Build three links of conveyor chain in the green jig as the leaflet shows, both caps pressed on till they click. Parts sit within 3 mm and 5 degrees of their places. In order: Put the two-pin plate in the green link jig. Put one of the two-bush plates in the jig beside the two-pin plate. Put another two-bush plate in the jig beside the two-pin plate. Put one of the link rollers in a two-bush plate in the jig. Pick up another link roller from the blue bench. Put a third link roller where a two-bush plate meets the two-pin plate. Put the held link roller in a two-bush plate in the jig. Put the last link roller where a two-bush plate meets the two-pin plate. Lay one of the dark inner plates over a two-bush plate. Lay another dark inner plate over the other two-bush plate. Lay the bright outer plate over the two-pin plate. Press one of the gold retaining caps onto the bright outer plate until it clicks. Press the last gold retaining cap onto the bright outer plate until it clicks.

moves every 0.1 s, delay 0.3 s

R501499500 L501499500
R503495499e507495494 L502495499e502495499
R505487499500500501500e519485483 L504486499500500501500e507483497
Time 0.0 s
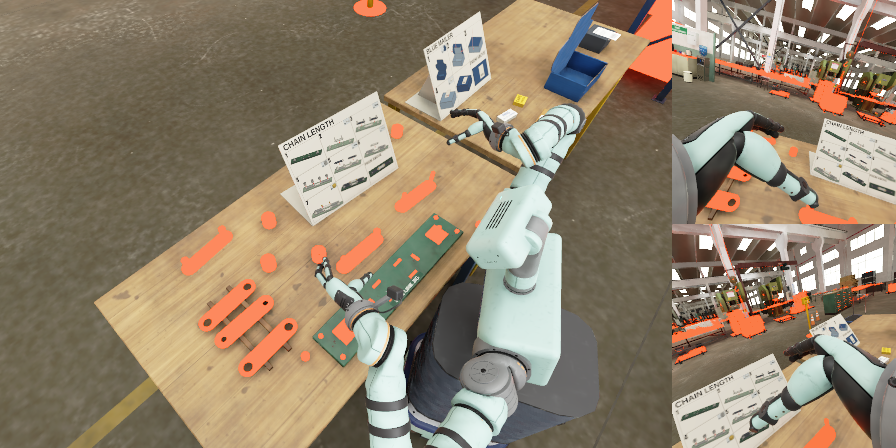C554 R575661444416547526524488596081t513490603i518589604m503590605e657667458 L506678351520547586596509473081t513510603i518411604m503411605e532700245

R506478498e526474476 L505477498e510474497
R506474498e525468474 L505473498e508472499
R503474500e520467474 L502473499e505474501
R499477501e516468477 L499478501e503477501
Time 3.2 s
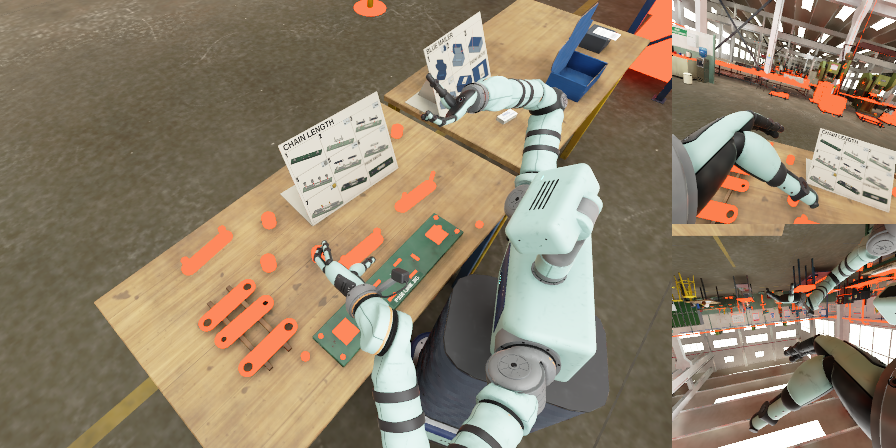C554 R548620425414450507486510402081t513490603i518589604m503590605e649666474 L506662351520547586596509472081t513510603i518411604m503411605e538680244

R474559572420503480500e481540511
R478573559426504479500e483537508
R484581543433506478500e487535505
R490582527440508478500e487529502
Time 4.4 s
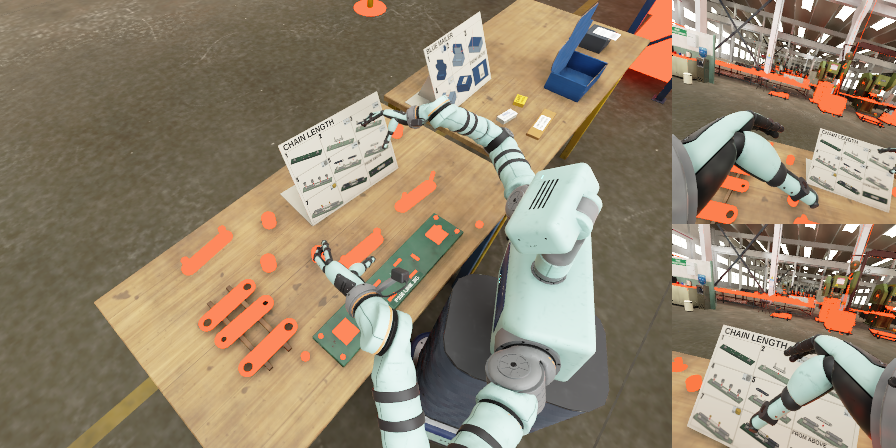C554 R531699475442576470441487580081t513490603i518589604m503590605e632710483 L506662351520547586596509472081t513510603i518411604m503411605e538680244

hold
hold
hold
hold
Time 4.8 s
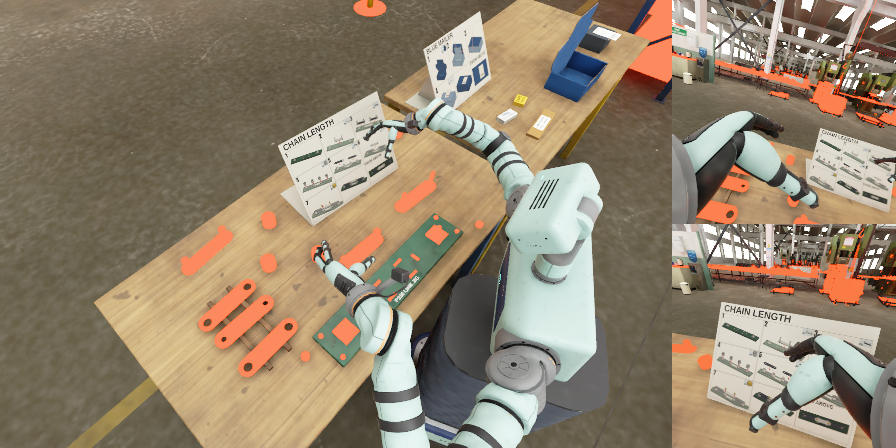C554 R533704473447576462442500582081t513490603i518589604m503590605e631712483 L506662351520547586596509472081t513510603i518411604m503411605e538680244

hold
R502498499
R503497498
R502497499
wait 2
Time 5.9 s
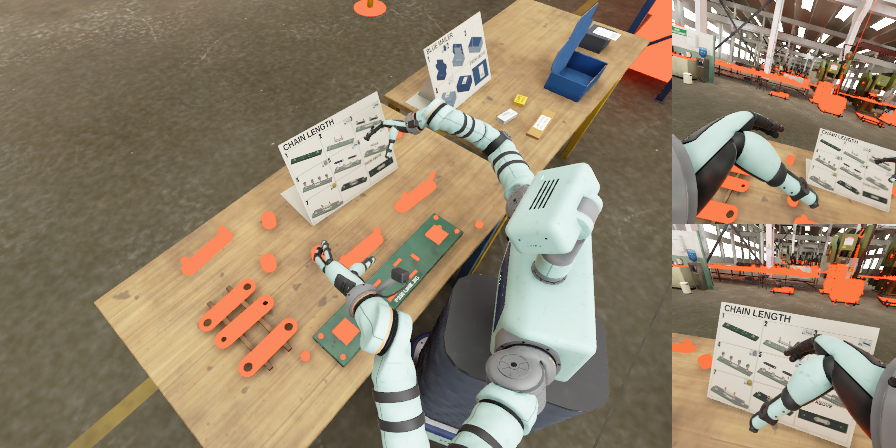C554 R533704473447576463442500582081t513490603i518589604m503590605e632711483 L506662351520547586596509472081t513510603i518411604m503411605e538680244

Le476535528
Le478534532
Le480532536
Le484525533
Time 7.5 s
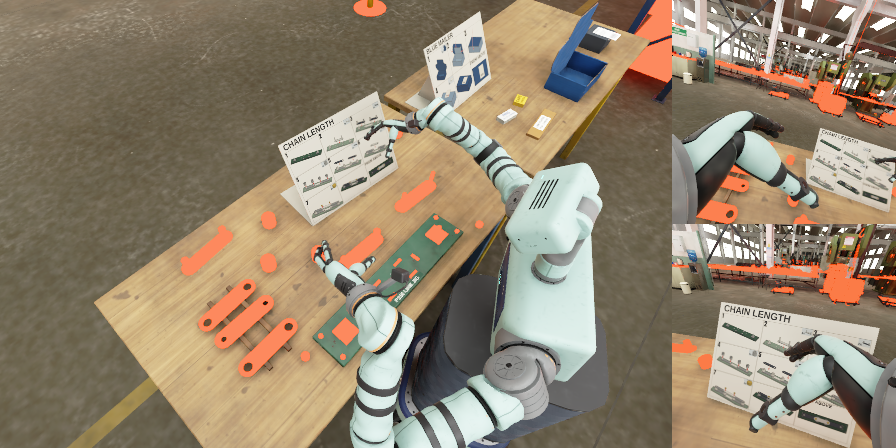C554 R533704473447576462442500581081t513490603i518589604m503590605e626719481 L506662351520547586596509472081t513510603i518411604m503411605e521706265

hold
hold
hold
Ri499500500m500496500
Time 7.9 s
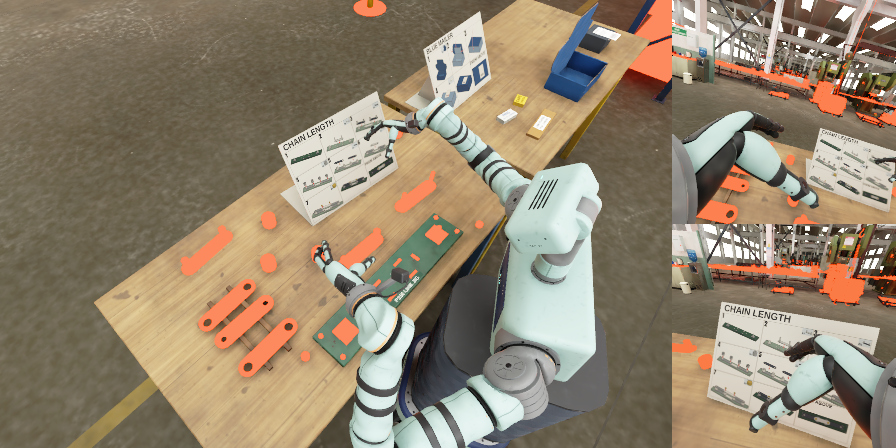C554 R533704473447576463442500581081t513490603i518589604m503590605e623723480 L506662351520547586596509472081t513510603i518411604m503411605e521706265

Ri498500500m500476497
Ri496500500m501455480
Ri496500500m501455466
Rm501473463
Rm500491477
Rm501498490
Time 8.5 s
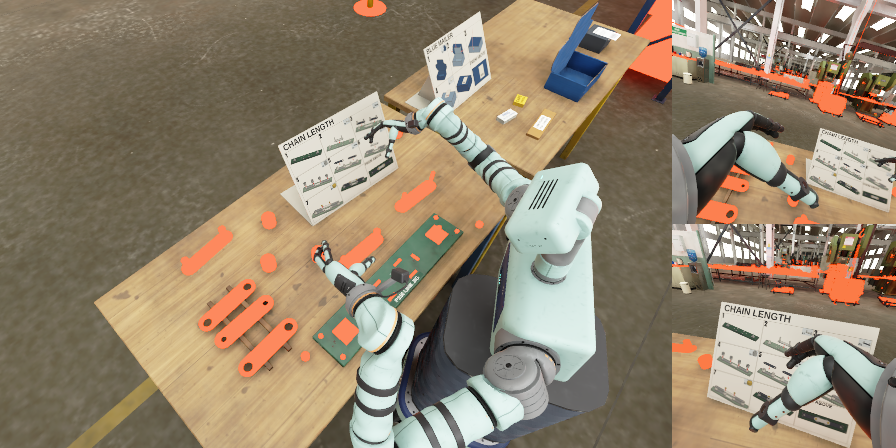C554 R533704473447576463442500581074t513490603i516589604m504563600e623723480 L506662351520547586596509472081t513510603i518411604m503411605e521706265

Rm500500496
L501499498
Rm500500499 L499504494499498500500
L497512487497496499500e506508491
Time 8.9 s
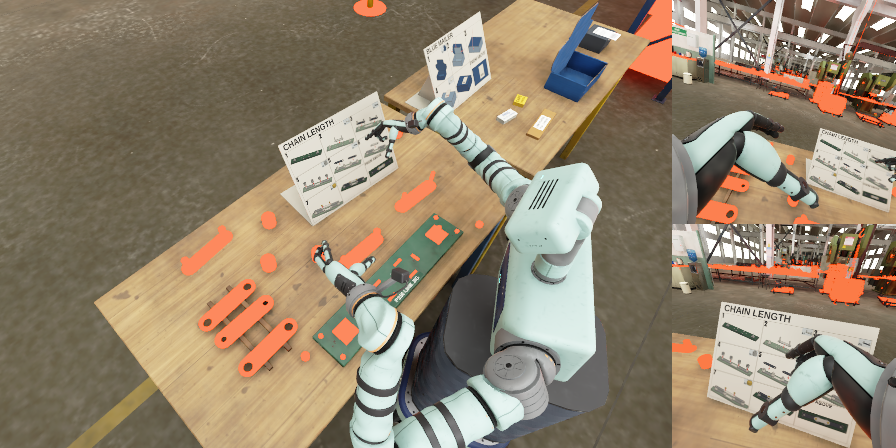C554 R533704473447576463442500582060t513489603i513588604m505537564e623723480 L506662351520547586596509472081t513510603i518411604m503411605e521706265

L494521479495493499500e511513484
L492528472494491499500e516515477
L491532468493490498500e520516474
L490534467492489498500e522517475
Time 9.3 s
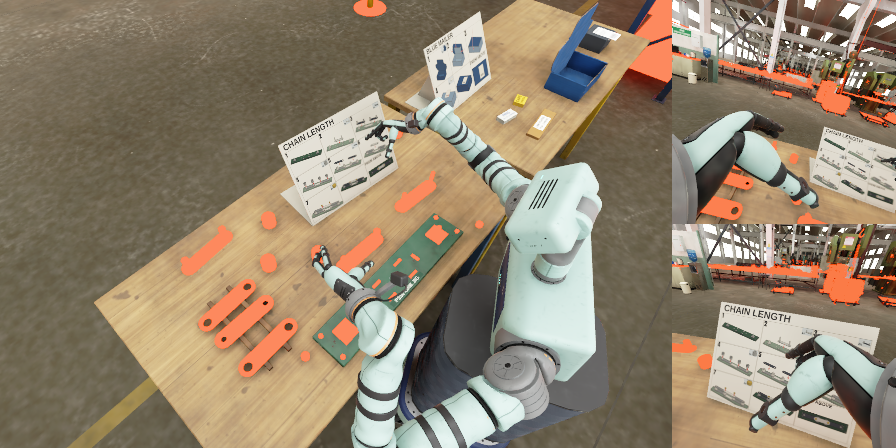C554 R533704473447576463442500581060t513489603i513588604m505537562e623723480 L505665348518549585597508475081t513510603i518411604m503411605e523707263

L490535467492489498500e523517478
L490535468492489498500e523518480
L489535468492489498500e523518483
L489535467491489498500e522518486
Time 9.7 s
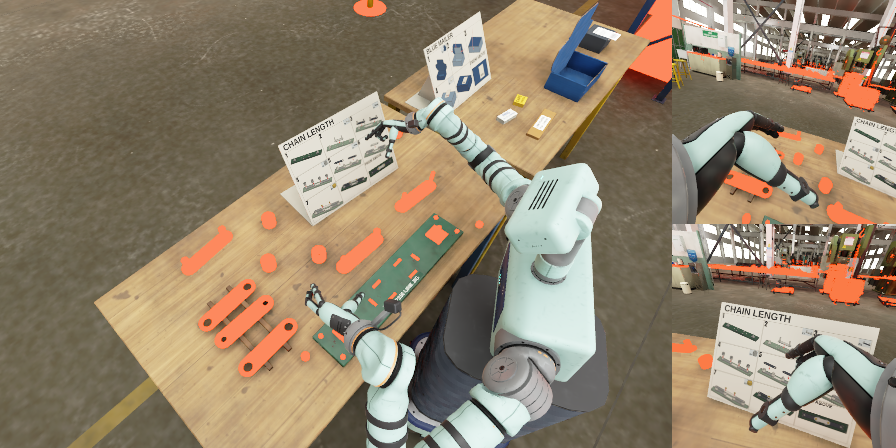C554 R533703473447576463442500581060t513489603i513588604m505537562e623723480 L500681333505558582600504492081t513510603i518411604m503411605e534717249

L489535467491489498500e522519489
L489535468492489498500e522519491
L490534469492489499500e521519493
L491532471492490499500e518518496
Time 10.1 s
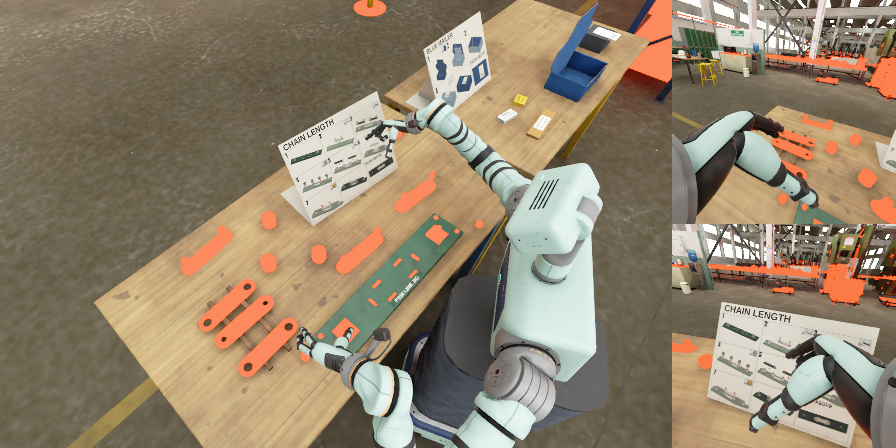C554 R533704473447576463442500581060t513489603i513588604m505537562e623723480 L495696321495566575600501506081t513510603i518411604m503411605e542723244

L493524478494492498500e513513498
L495516485496494499500
L497508492
L500501497499499500500
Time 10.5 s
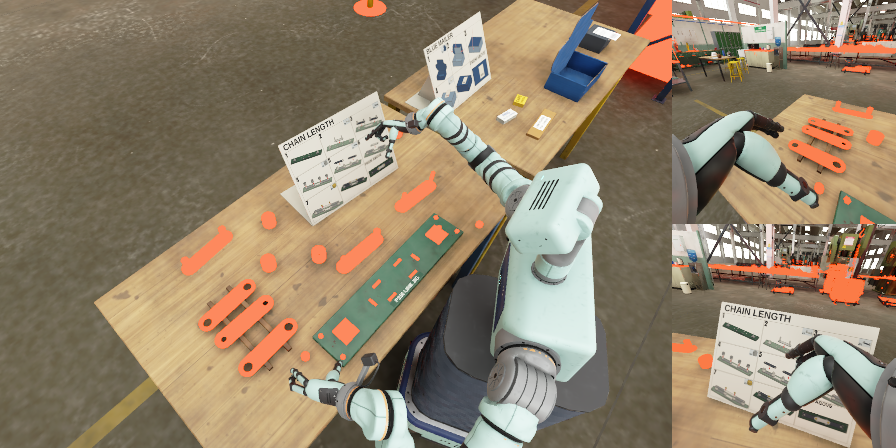C554 R533704473447576463442500581060t513489603i513588604m505537562e623723480 L490712307486574566598500521081t513510603i518411604m503411605e552732241

hold
hold
L501499500
hold
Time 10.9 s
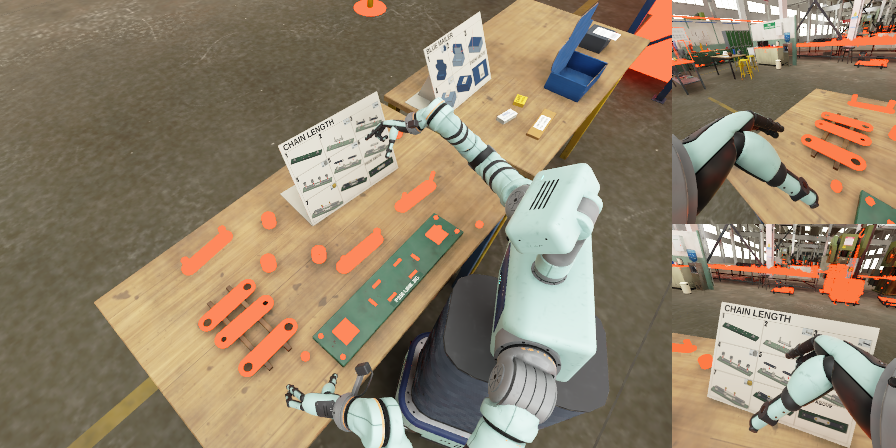C554 R533704473447576463442500581060t513489603i513588604m505537562e623723480 L488716302483576562596500527081t513510603i518411604m503411605e554735240

B498501499
B489503496
B476506492
B465509487
B455512483
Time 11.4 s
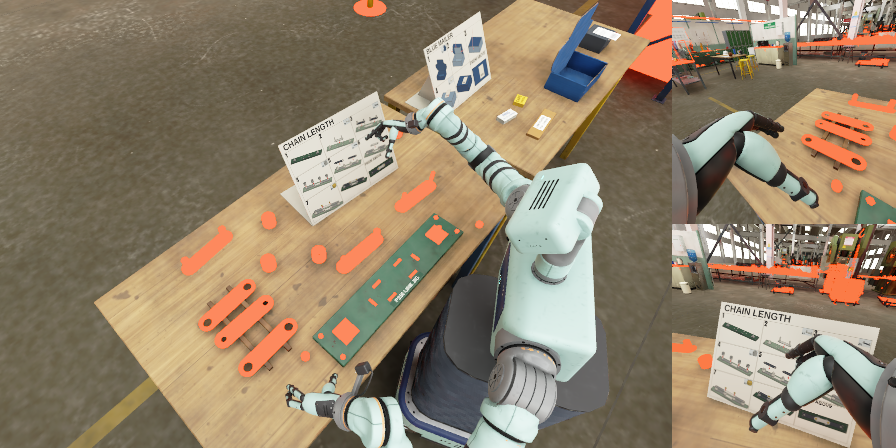C554 R533704473447576463442500582060t513489603i513588604m505537562e623723479 L488717303483576562596500527081t513510603i518411604m503411605e554734240

B447514481
B442516479
B441516478
B443515479
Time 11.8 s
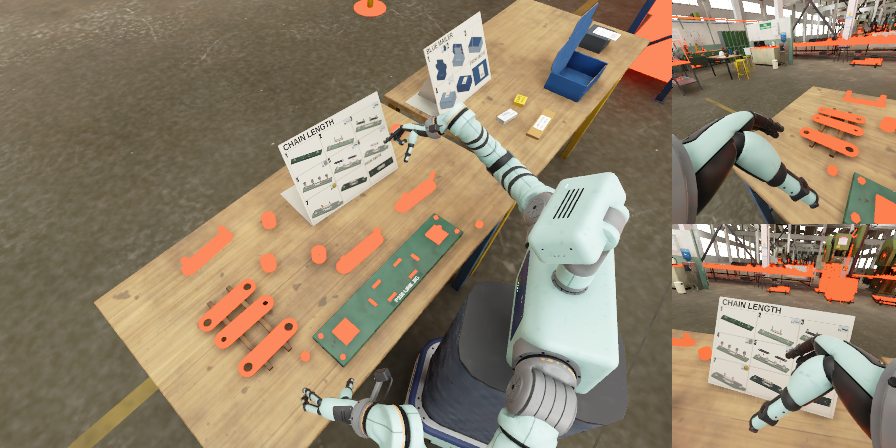C554 R555704467446576465446500584060t513489603i513588604m505537562e648723467 L502716299486576563598500522081t513510603i518411604m503411605e567734231

B448514481
B455512483
R498500501500500499500 B465509487
B477506492
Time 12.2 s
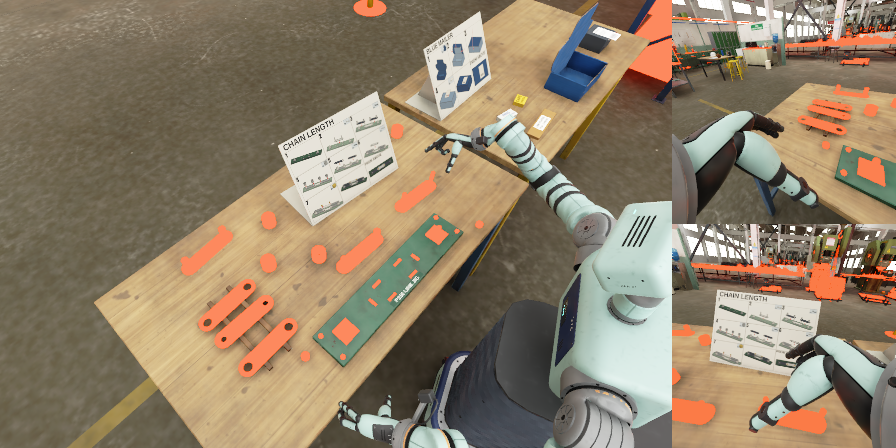C554 R584703455443576469451500587060t513489603i513588604m505537562e676723451 L520716291490576564599500516081t513510603i518411604m503411605e580734221

R498501502 B490503496
hold
hold
hold
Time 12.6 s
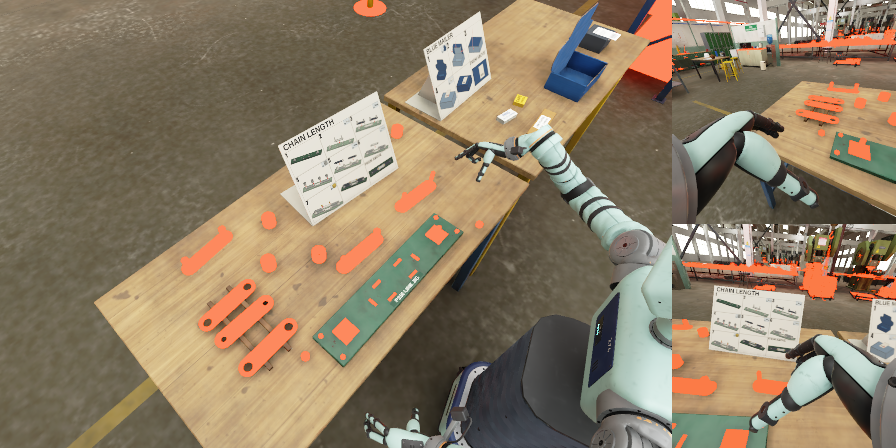C554 R599703449443577471454500589060t513489603i513588604m505537562e687723443 L530716287492576564599500513081t513510603i518411604m503411605e585735216

hold
hold
hold
hold
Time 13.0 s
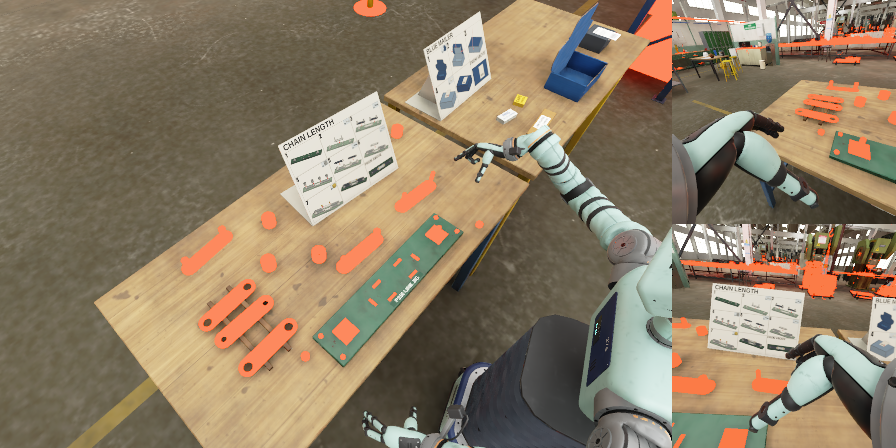C554 R598704450443577471455500589060t513489603i513588604m505537562e688722443 L529717288492576564599500512081t513510603i518411604m503411605e586734216

hold
hold
R497504505501499499500t500502501i500497501
R491510511502497497500t500507501i500492499
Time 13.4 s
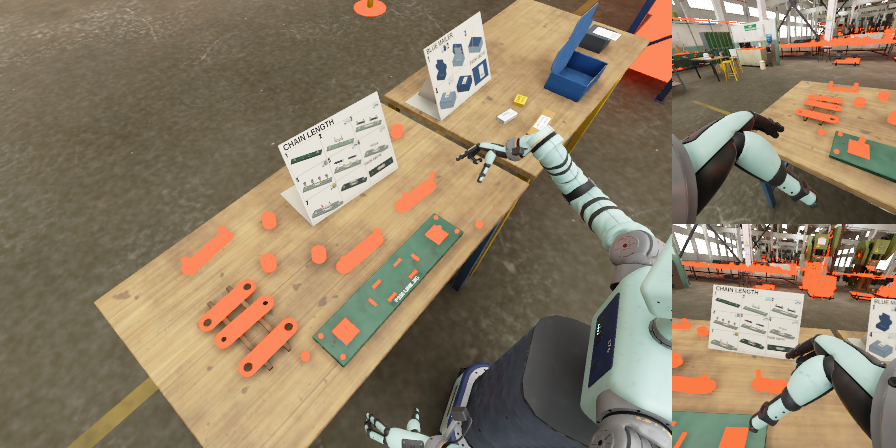C554 R599704449443577471455500589060t513489603i513588604m505537562e688722443 L529716287492576564599500512081t513510603i518411604m503411605e586734216

R484518518503495496500t500510498i500488493
R479524525504493495500t500512494i500488489
R476527529505493494500e472512493
R474529530505493494500i500497494
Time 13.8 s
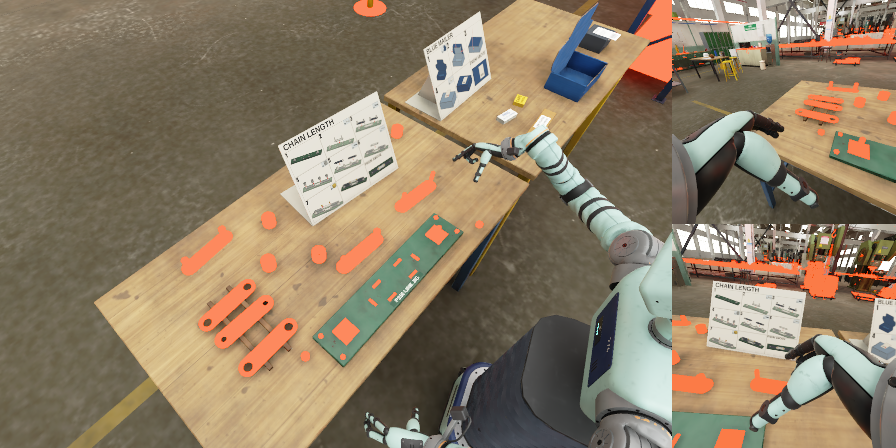C554 R597706452446578470453500588056t513491604i513584605m505537562e686723443 L529716287492576564599500512081t513510603i518411604m503411605e586734216

R474530529505492494500t497498492i500499497
R475530529506492494500
R478531526506494495500t499498490
R482530521505495496500t499501493
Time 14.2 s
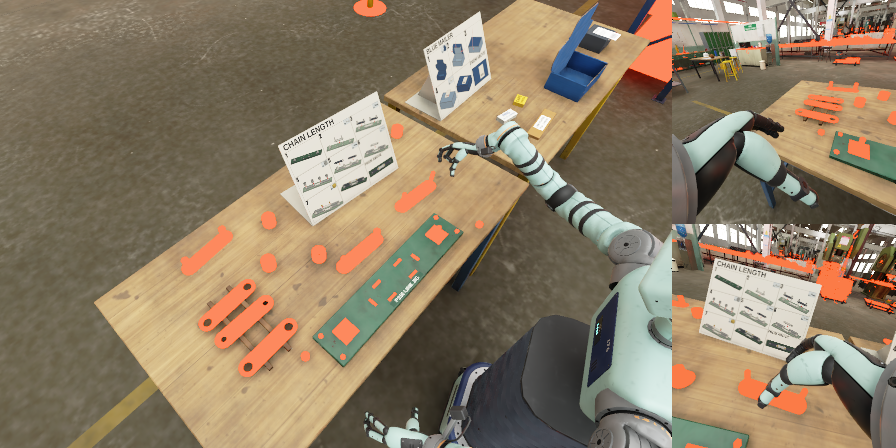C554 R585720466458585469441500581032t514509607i513571594m505537562e672727440 L529717287492576564599500512081t513510603i518411604m503411605e586734216

R489525513503497497500t499502500i500496499m500500499
R496519506t499500499i499500500m500499500
R500510502t500500498
Ri500502500
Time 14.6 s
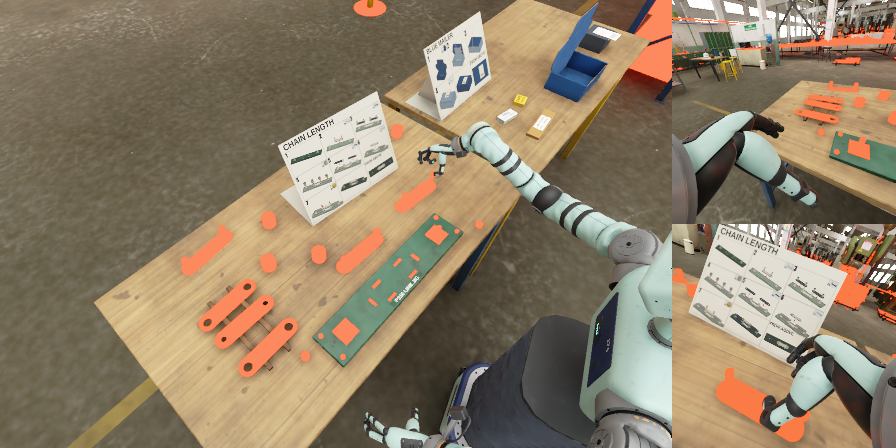C554 R577733476467590471434500575034t513507594i513571593m505537562e664727438 L529716287492576564599500512081t513510603i518411604m503411605e586734216

R501498499
Rm500501500
R501500499
R503507500
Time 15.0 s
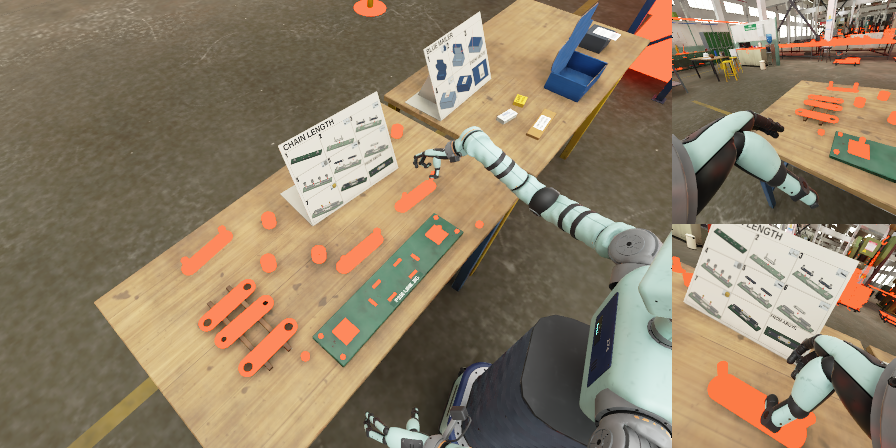C554 R575739478469591472433500575033t513508592i512570593m505536562e663728437 L529716287492576564599500512081t513510603i518411604m503411605e586734216

R504515500
R504524500
R503530500
R502533500
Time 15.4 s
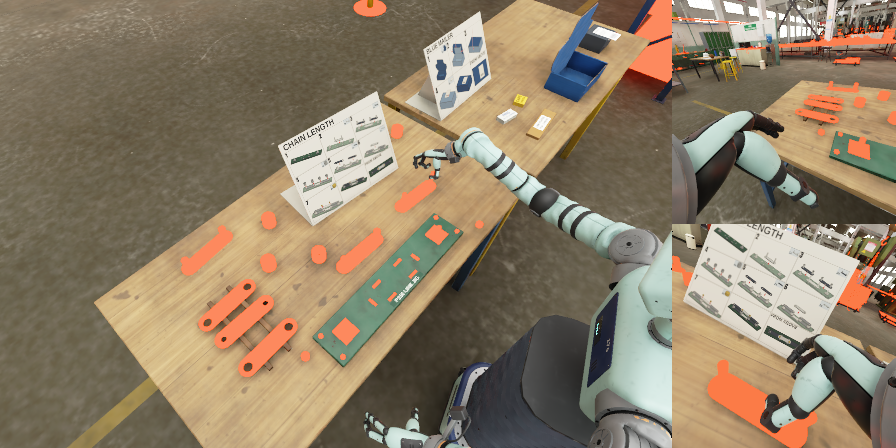C554 R576740478469591472434500575033t513508591i513571592m505537562e663729437 L529717287492576564599500512081t513510603i518411604m503411605e586734216

R502533500
R501530499
R501527499
R501520499
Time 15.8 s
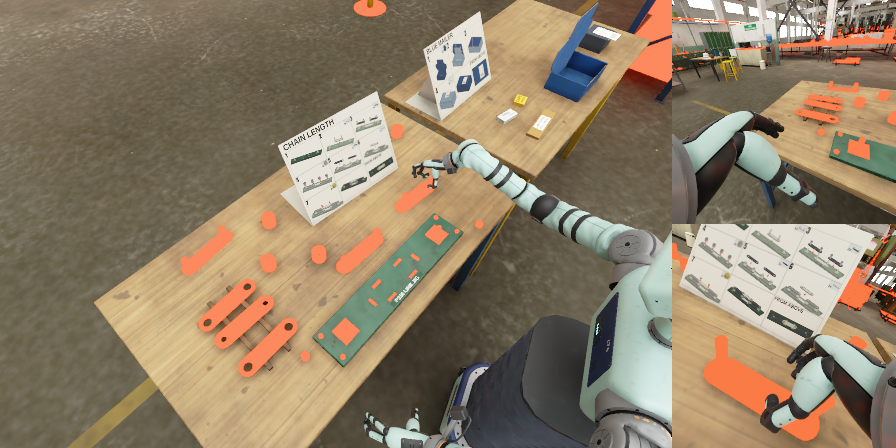C554 R576753478469591472434500575033t513508591i513571592m505537562e666735434 L529716287492576564599500512081t513510603i518411604m503411605e586734216

R501513499
hold
R502502500
R501502500t499500500
